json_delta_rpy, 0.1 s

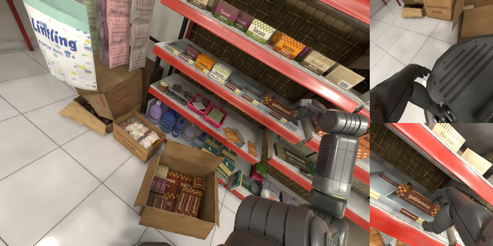R 174 -802 826, 18 -50 -85, 22 -82 53, 54, tips 15 12 124, 24 82 126, 6 82 125, -10 41 66, -21 39 60. L 170 131 305, -35 -13 -93, -91 28 31, 96, tips 15 12 123, 21 -106 124, 4 -106 125, -13 -107 122, -28 -104 102. Base. Head -48 29. Camera 285 -70 1050, 30 -65 -70, -66 -67 34

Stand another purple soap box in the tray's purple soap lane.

{"right": {"position": {"x": -1.1, "y": 5.5, "z": -1.3}, "rotation": {"roll": 0.0, "pitch": -0.1, "yaw": 1.0}, "grip": 0.56}}
